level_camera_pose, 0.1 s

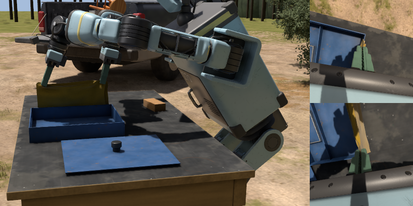R -189 280 1593, -24 97 -8, -26 2 96, 3. L -391 279 1541, -36 93 -9, -26 0 97, 2. Base. Camera 1223, 0 22 97, 100 -1 0
R453570648476597492474502596003 L402570635464593491474500597002 B500500500

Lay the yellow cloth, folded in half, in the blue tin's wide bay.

R455578642477597490473503596005 L404578630464593491474500597000
